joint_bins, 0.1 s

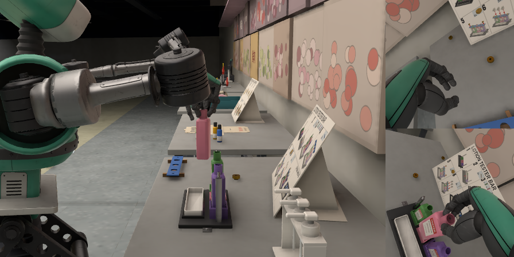R joints 104 24 -79 104 69 -84 62, 479 46 1131, 1 0 -100, 95 30 1, 14, tips 15 32 124, 24 60 125, 6 61 125, -10 41 57, -21 41 51. L joints 106 70 -96 82 94 -59 0, 585 408 1062, -1 0 -100, -98 21 0, 18, tips 15 -30 124, 24 -63 125, 6 -63 125, -10 -40 66, -22 -39 59. Torso joints 283. Base. Camera 69 -1091 1297, 31 93 -17, 95 -32 -1

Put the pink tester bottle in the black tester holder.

123 134 127 128 127 135 118 0 128 128 128 128 128 128 128 128 128 128 128 128 128 129 127 128 128 128 128 128 128 128 47 128 128 128 128 128 128 128 128 128 128 128 128 128 128 128 128 128 128 128
